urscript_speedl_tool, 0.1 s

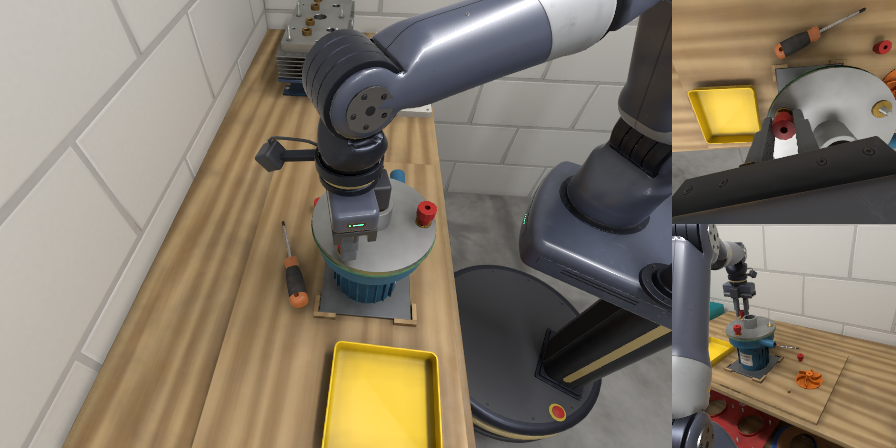R 13 382 272, 0 100 0, -12 0 99, 25. Base. Camera 596, 0 78 62, 100 0 0

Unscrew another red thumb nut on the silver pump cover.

speedl(in_tool([0.000, 0.000, 0.000, 0.00, 0.00, 0.00]), a=5)
rq_move(255)
set_base([0.000, 0.000, 0.00])
